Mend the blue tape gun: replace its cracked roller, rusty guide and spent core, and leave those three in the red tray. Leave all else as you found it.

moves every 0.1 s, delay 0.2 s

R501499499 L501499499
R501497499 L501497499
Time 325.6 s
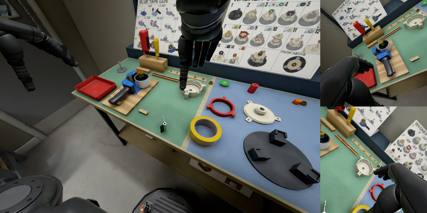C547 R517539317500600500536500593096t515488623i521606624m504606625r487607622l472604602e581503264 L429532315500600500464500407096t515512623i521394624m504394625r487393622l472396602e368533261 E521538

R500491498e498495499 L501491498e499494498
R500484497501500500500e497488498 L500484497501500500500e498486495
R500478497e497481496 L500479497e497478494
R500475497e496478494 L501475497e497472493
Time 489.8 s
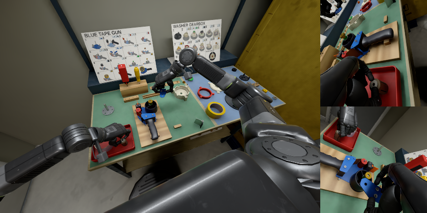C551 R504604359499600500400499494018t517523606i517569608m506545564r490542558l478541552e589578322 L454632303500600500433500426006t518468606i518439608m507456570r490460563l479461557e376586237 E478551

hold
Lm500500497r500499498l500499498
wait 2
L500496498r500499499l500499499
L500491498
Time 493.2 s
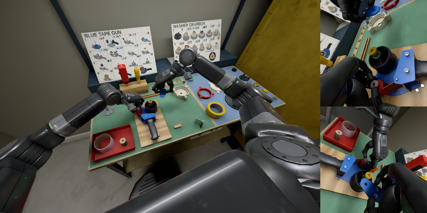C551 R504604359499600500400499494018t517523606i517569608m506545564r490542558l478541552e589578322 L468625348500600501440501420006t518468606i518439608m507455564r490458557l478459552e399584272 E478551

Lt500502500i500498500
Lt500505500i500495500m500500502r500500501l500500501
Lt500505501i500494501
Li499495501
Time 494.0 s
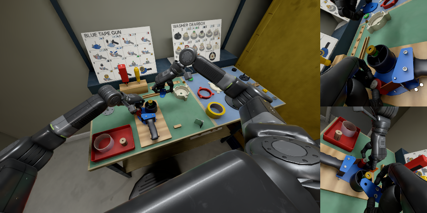C551 R504604359499600500400499494018t517523606i517569608m506545564r490542558l478541552e589578322 L468627348500600501440501420014t518473607i518433607m507455566r490458558l478459553e399585272 E478551

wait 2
L499492499
L499484499i499499501
L500479499i500501501m500501501r500501502l500501501
L500480498i500502500m500501504r500502503l501502503
L500481498t499499499m500501505r500502504l500501502
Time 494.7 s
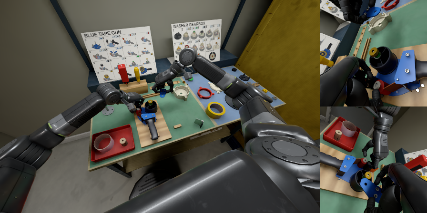C551 R504604359499600500400499494018t517523606i517569608m506545564r490542558l478541552e589578322 L468623348500600501440501420015t518473607i517432608m507455566r490458558l478459553e399584272 E478551

L499482499m500500505l500500502
L499489499m500500504r500500502l500500502
Lr500500502
Lm500500502r500500502l501500502
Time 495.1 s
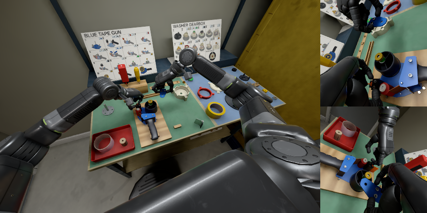C551 R504604359499600500400499494018t517523606i517569608m506545564r490542558l478541552e589578322 L468617348500600501440501420013t517473606i518433608m507456571r490460562l478460556e398581273 E478551

Lr500500502
L500500498500501500500t500498501i500503500r500500502l501500502
L500506498t500495501i500505500
L500512497t500496500i500505500
L500516497499500500500t500497500i500504500
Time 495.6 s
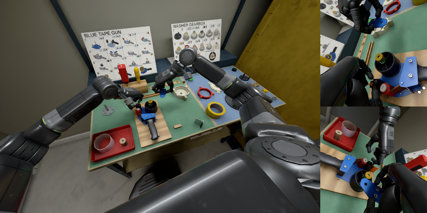C551 R504604359499600500400499494018t517523606i517569608m506545564r490542558l478541552e589578322 L468616348500600501439500421011t517472607i518435608m507456574r490460566l479461559e398580273 E478551

L500515497t500498500
L500510497
Lt500501499i500502499
Lt501499498i501504498m500500497r500500497l500500498
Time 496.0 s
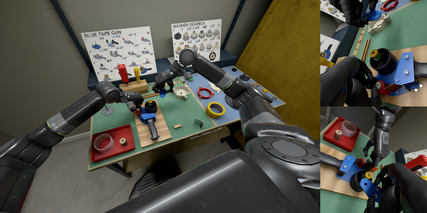C551 R504604359499600500400499494018t517523606i517569608m506545564r490542558l478541552e589578322 L468622347500600500439500421005t517468607i518439608m507456574r490460566l479461559e399583272 E478551

Lt500501499i500501499m499500500r500499500l500501500
L499500499t500498499i500502499m500500499r500499499l500500499
L499501499t500499501i500498501m500500502r500500502l500500501
L500503499t500499501r500500501
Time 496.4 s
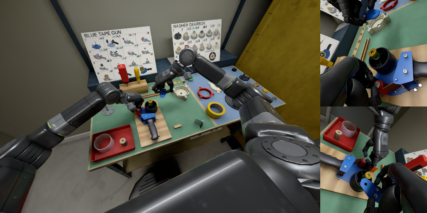C551 R504604359499600500400499494018t517523606i517569608m506545564r490542558l478541552e589578322 L468623347500600500439500421003t518467605i518442607m506456573r490460565l479461558e399584272 E478551

L500503499
L500503499
L499503499
L499504499
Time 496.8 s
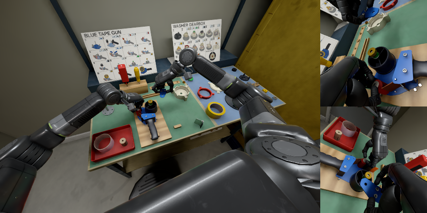C551 R504604359499600500400499494018t517523606i517569608m506545564r490542558l478541552e589578322 L468625347500600500439500421003t517466606i519440608m506456574r490460566l478461559e399584272 E478551

hold
L500500499
hold
hold
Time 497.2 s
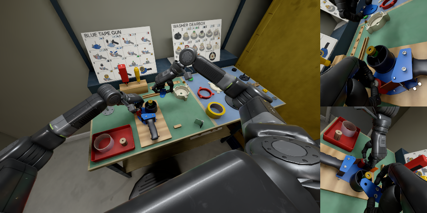C551 R504604359499600500400499494018t517523606i517569608m506545564r490542558l478541552e589578322 L468626347500600500439500421003t517467607i519440608m506456574r490460566l478461559e400585272 E478551

hold
hold
L500499499
L500500499
L500501499
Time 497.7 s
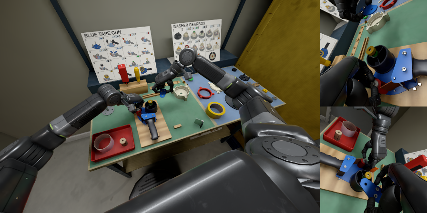C551 R504604359499600500400499494018t517523606i517569608m506545564r490542558l478541552e589578322 L468626347500600500439500421003t517467607i519440608m506456574r490460566l478461559e400585272 E478551

Lt501498499
L499500499
Li499499500
hold
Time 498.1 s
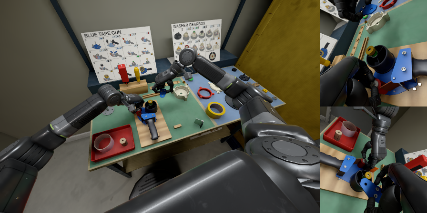C551 R504604359499600500400499494018t517523606i517569608m506545564r490542558l478541552e589578322 L468627347500600500439500421004t517467607i519440608m506456574r490460566l478461559e400585272 E478551

Li499499501
hold
hold
L500496499t500497499
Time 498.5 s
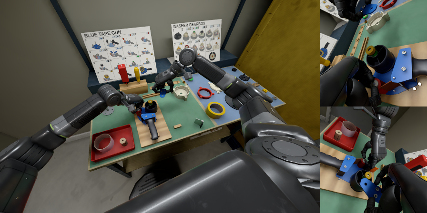C551 R504604359499600500400499494018t517523606i517569608m506545564r490542558l478541552e589578322 L468627347500600500439500421003t518467606i518440607m506456574r490460566l478461559e400585272 E478551

L500491499
L500484499
L500479499t500499500
L499478498t500501501
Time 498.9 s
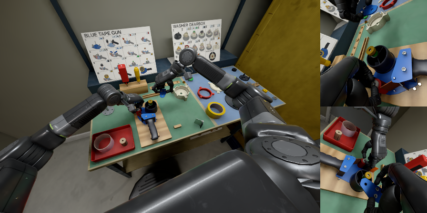C551 R504604359499600500400499494018t517523606i517569608m506545564r490542558l478541552e589578322 L468625347500600500439500421002t518465606i518440608m506456574r490460566l478461559e400585272 E478551

L499479498t500502501
L499486499
hold
hold
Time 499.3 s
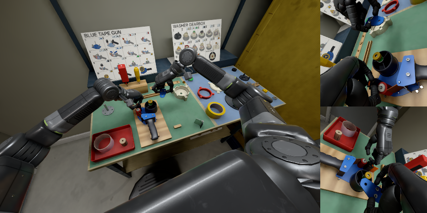C551 R504604359499600500400499494018t517523606i517569608m506545564r490542558l478541552e589578322 L468618347500600500439500421002t518465606i518439608m506456574r490460566l478461559e399581273 E478551

hold
R490500497500498500500 L490496496500503500500
R479503495500496500500 L479492493500506500500e485492491
R467505493499495500500 L466487490500509500500
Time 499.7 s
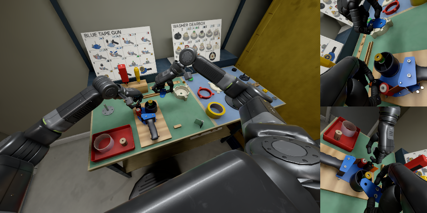C551 R504604359499600500400499494018t517523606i517569608m506545564r490542558l478541552e589578322 L468616347500600500439500421003t518466607i518439608m506456574r490460566l478461559e399581273 E478551

R461507493499494500500 L459485488500511500500
R456508492499492501500 L453483486500513500500
R454509491499492501500 L452482485500513500500
R454509491498492501500 L455482486500513499500
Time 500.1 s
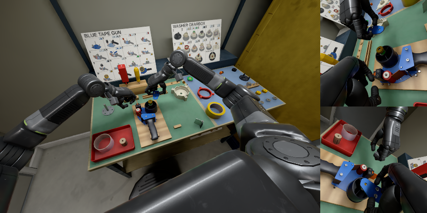C551 R495606357499600499401499489018t517523606i517569608m506545564r490542558l478541552e579581326 L458613345499600500432499427003t518466607i518439608m506456574r490460566l478461559e391577268 E478551

R458510492499492500500 L460485488500511499500
R467512494499494500500 L469488491500509500500
R477516495500496500500 L479492493499506501500
R487518497500498501500 L490495496499503500500
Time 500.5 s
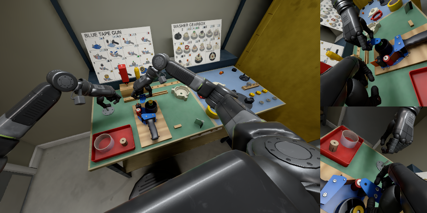C551 R475611354499600496403498476018t517523606i517569608m506545564r490542558l478541552e563583330 L438606339500600500419501442003t518466607i518439608m506456574r490460566l478461559e383574260 E478551

R494518498
R499512499
hold
hold
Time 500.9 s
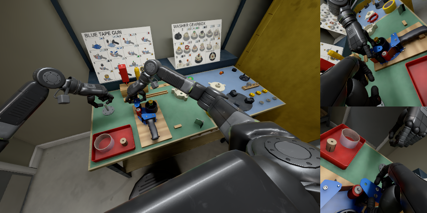C551 R468618353499600495404498472018t517523606i517569608m506545564r490542558l478541552e557586329 L432603337501600500416500446003t518466607i518439608m506456574r490460566l478461559e381573258 E478551

R500498499
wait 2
L501499500
R501498500
hold
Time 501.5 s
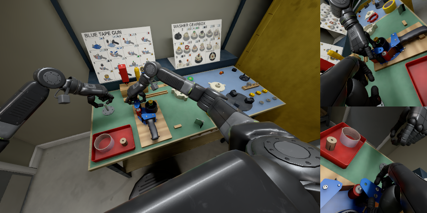C551 R468619353499600496404497472018t517523606i517569608m506545564r490542558l478541552e557587329 L432604337500600500416500446003t518466607i518439608m506456574r490460566l478461559e381573258 E478551

L501499499
R501499499
hold
R501502499500499500500
R502506499500498501500
R502510499
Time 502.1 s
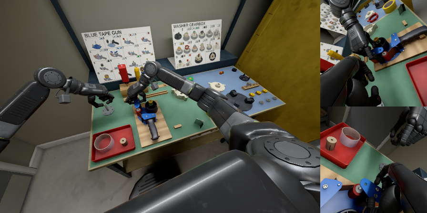C551 R468619353498600496404497472018t517523606i517569608m506545564r490542558l478541552e557587329 L432604338500600500416500446003t518466607i518439608m506456574r490460566l478461559e381573258 E478551

R502511499501499501500
R501509499501500501500
hold
hold
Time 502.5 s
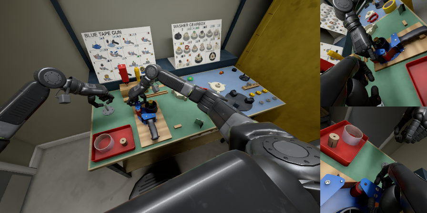C551 R468624353497600496405496470018t517523606i517569608m506545564r490542558l478541552e557589328 L432604338500600500416500446003t518466607i518439608m506456574r490460566l478461559e381573258 E478551

hold
R500501499
R500503499500501501500
R500504499
R500503500
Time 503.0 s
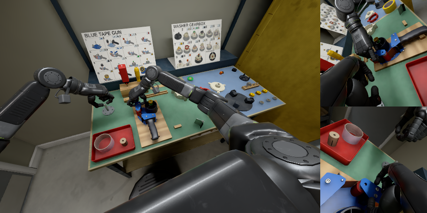C551 R468625353497600496405496470018t517523606i517569608m506545564r490542558l478541552e557589327 L432604338500600500416500446003t518466607i518439608m506456574r490460566l478461559e381573258 E478551

hold
hold
hold
R501500499
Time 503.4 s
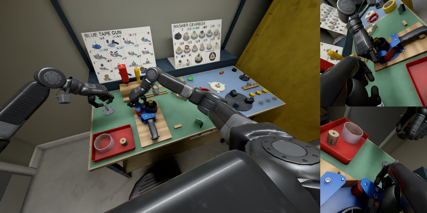C551 R468626353496600496404495471018t517523606i517569608m506545564r490542558l478541552e558590327 L432604338500600500416500446003t518466607i518439608m506456574r490460566l478461559e381573258 E478551

R501502499t499501500i500496498
Rt500501500i500499499
Rt500499500i500501500
Rt500498500i500501500
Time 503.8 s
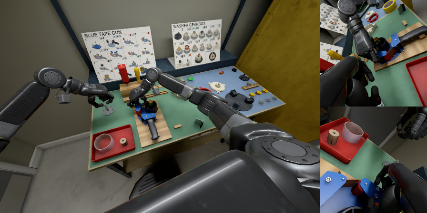C551 R468627353496600496404495471018t517523606i517569608m506545564r490542558l478541552e558590327 L432604338500600500416500446003t518466607i518439608m506456574r490460566l478461559e381573258 E478551

Rt500497500i500502500
Rt500497500i500503500
Rt499495500i499506500m500500502r500500501l500499501
Rt499497500m500499505r500498503l500499504
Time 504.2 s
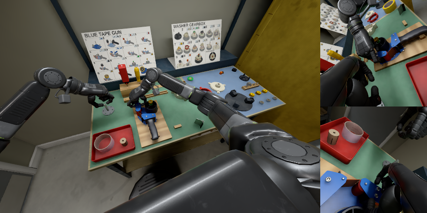C551 R468627353496600496404495471021t517521606i517571608m506545564r490542558l478541552e558591327 L432604338500600500416500446003t518466607i518439608m506456574r490460566l478461559e381573258 E478551

Rm500500506r500497504
Rm500500506
Rm500500505r500500502l500500502
Rr500500502
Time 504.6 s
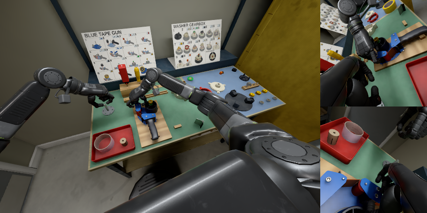C551 R468627353496600496404495471027t516518606i516576608m506544569r490540561l478540555e558591327 L432604338500600500416500446003t518466607i518439608m506456574r490460566l478461559e381573258 E478551

Rr500500502l500500502
Rr500500502
Rr500501503l501499502
R500498499
R500490499
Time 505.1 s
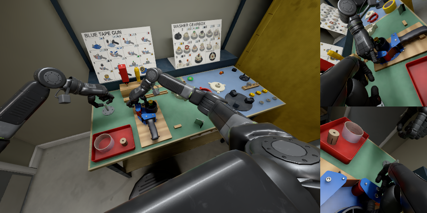C551 R468627353496600496404495471027t516518606i516576608m506544574r490539564l478540558e558591327 L432604338500600500416500446003t518466607i518439608m506456574r490460566l478461559e381573258 E478551

R500482499
R501475499
R501474499
R501474499e500487507
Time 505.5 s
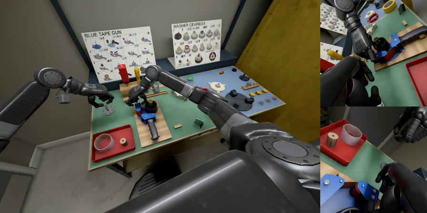C551 R468622353496600496404495471027t516518606i516576608m506544574r490540566l479539559e558589327 L432604338500600500416500446003t518466607i518439608m506456574r490460566l478461559e381573258 E478551

R500474500
R501476499
R501480499
R501488499
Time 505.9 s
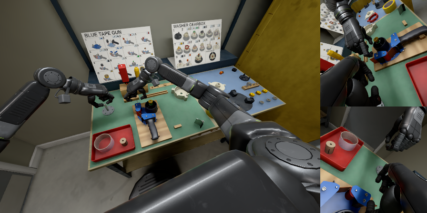C551 R468612353496600496404495471027t516518606i516576608m506544574r491540566l479539559e558584330 L432603338500600500416500446003t518466607i518439608m506456574r490460566l478461559e381573258 E478551

hold
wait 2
Rt500500501i500501501m500500501
Rt502495508i500507510m499500512
Rt502486515i502518516m499513534
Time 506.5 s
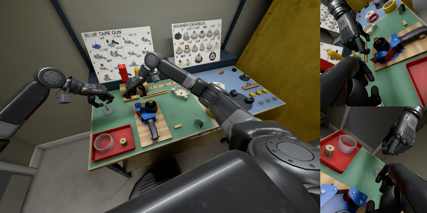C551 R468608353496600496404495471027t516518606i516576608m506544574r491540566l479539559e557582331 L432603338500600500416500446003t518466607i518439608m506456574r490460566l478461559e381573258 E478551

Rt500477516i505525514m499544548
Rt498476509i507520506m501558537
Rt500484502i504507501
Rt498492498i503503499m501526501
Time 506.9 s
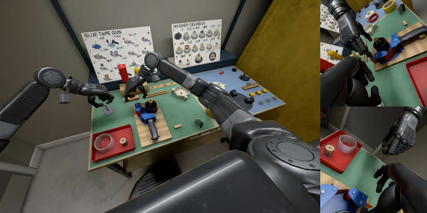C551 R468608353496600496404495471070t517499624i519600625m505569619r490540566l479539559e557582331 L432603338500600500416500446003t518466607i518439608m506456574r490460566l478461559e381573258 E478551

Rt499497499
hold
Rm500501500
hold
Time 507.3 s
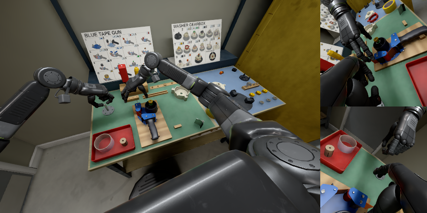C551 R468608353496600496404495471096t515488623i523606624m506606625r490540566l479539559e557582331 L432603338500600500416500446003t518466607i518439608m506456574r490460566l478461559e381573258 E478551

R503499500500501500500t500509501i500492501m500496500 L503499499500498501500t500503500i500497500
R511498501500502500500t500514501i500487501m500490500 L512501499500492501500t499509501i499492499
R523496503501504499500t500516501i500485501m500487500 L524502498501485500500t499513500i499487499
R535494506501506499500t500514500i500487500m500487500 L537504497501477499500t497513500i498487500
R544494508501508499500t500514500i500487500m500488500 L545505496501472499500t499509500i499492500
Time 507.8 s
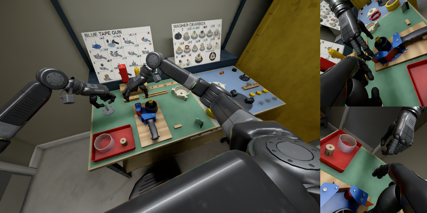C551 R471608354496600496404495473084t515498624i523595625m506600625r490540566l479539559e559582330 L435604338500600499420499440011t517472607i517434608m506456574r490460566l478461559e382573258 E478551

R550494509501509499500t500513500i500488500m500488500 L549506496501469500500t499504500
R552493509501510498500t500512500i500488500m500488500 L549506497501468500500
R548493509501509498500t500511500i500488500m500488500 L549506497502467499500t500500499
R541494508501507498500t500509500i500488500m500488500 L548506497502467499500e537511532
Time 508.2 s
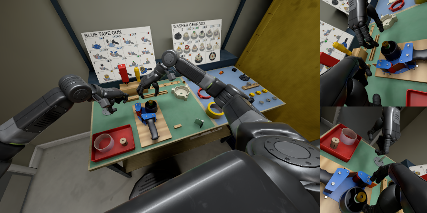C551 R489606357498600499401497484052t515515624i523580625m506584625r490540566l479539559e574582328 L453607336500600501449501414027t516482607i516424608m506456574r490460566l478461559e384576261 E478551

R531495506501506499500t500508500i500488500m500488500 L548506497502467500500
R521496503500504499500t500509500i500495500m500488500 L545507498502469500500
R510498501500502499500t500502500i500496500m500495500 L538512497501474500500
Rt500503500m500495500 L527518497501480500500
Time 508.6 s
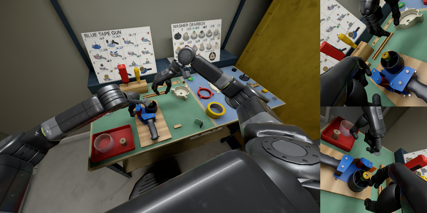C551 R504604361499600500400499495026t515526624i523565625m506569625r490540566l479539559e587579323 L473610336500600503493503400027t516482606i516424608m506456574r490460566l478461559e399581274 E478551

Rt500500499m500499500 L515522498500488500500
Rt500506499i500497499m500497499r500500498l500500499 L507522498500495500500
Rt499500500i501500500m501500500r499500500l500500501 L502513498
Rt500502500i500498500m500498500r500500499l500500499
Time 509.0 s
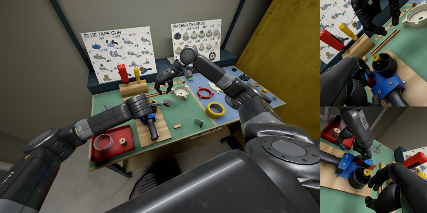C551 R506604361500600500400500496019t515529624i523562625m506563625r490540566l479539559e588578322 L482618335499600503517503402027t516482606i516424608m506456574r490460566l478461559e414587280 E478551

Rt500499501i500501501m500500501r500500501l500500501
Rt500502500i500499500m500499500r500501500l501500500
Rt500500501i500501500m500501500l500500501 L499499499
hold
R499499498 L498499499
Rr500499500 L498499499
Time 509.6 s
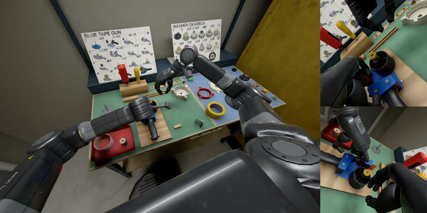C551 R506604361500600500400500496015t515532624i524561625m506562625r490541566l479539560e589578322 L483620335499600504517504402027t516482606i516424608m506456574r490460566l478461559e415588280 E478551

hold
hold
L499500498
L499506498500499500500
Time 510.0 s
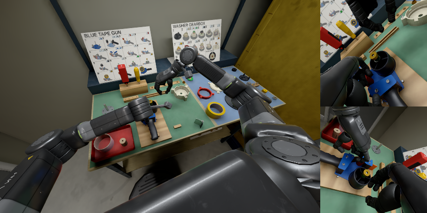C551 R506604361500600500400500496016t515531625i524562625m506563625r490540566l479539560e589578322 L483620335499600504517504402027t516482606i516424608m506456574r490460566l478461559e415588279 E478551

L499512498e500503498
L500513499e500503498
L500510499e500503498
L500509499
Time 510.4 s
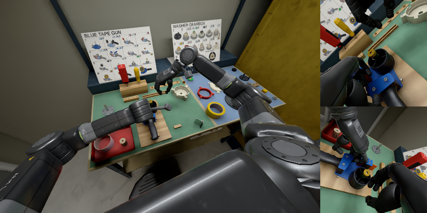C551 R506604361500600500400500496016t515531625i524562625m506563625r490540566l479539560e589578322 L482623335499600503518503402027t516482606i516424608m506456574r490460566l478461559e415589279 E478551

L499507499
L499504499
hold
hold
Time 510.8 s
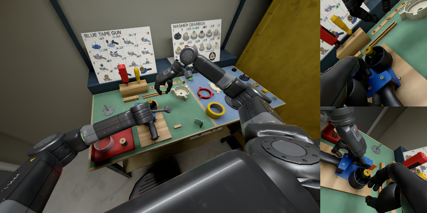C551 R506604361500600500400500496016t515531625i524562625m506563625r490540566l479539560e589578322 L482627335499600503518504402027t516482606i516424608m506456574r490460566l478461559e415591278 E478551

Lt500498500i500503500
Lt501496500i501505500
Lt501496500
Lt501496500i501505500
Li500505500
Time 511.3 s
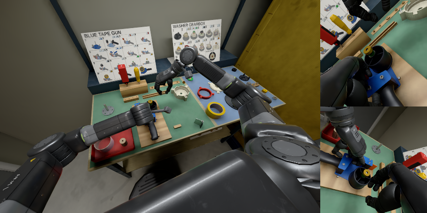C551 R506604361500600500400500496016t515531625i524562625m506563625r490540566l479539560e589578322 L482627335499600503518504402023t516480606i517428608m506456574r490460566l478461559e415591278 E478551

Li500505500
Lt500502500i500501500
Lt500499499i501502498m500500498r500500498l501500499
Lm500500497r500500497l501500497
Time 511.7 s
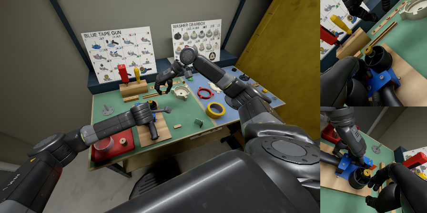C551 R506604361500600500400500496016t515531625i524562625m506563625r490540566l479539560e589578322 L482627335499600504518504402019t517478606i517432608m506456574r490460566l478461559e415591278 E478551

Lt500496499i500504499m500500497
Li500504500m500500497r500500497
Lm500500497r500500497l500500498
Lm500500497l500500498
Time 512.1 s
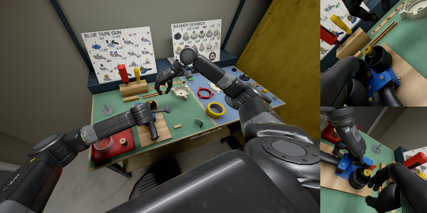C551 R506604361500600500400500496016t515531625i524562625m506563625r490540566l479539560e589578322 L483627335499600503518504402018t517477606i517432607m506456572r490460563l479461557e415591278 E478551

Lm500500497r500500497l500499498
Lm500500497l500499498
hold
Lm500499498r500499499l500499499
